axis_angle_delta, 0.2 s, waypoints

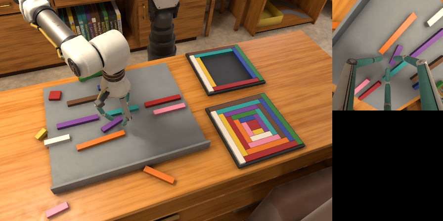R 584 -355 66, -5 -1 -100, -96 -29 5, 37, tips 0 -25 200, 22 13 200, -22 13 200. Base. Camera 1135 -414 776, -58 24 -78, 33 94 4

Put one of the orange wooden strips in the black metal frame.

position: 2.5 -6.0 -0.8; rotation: 0.03 -0.25 -0.97 9.8; gripper: 3.7; thumb: 0.0 0.0 -0.1; index: 0.1 0.0 0.0; middle: 0.0 0.0 0.0
base: 0.0 0.0 0.0
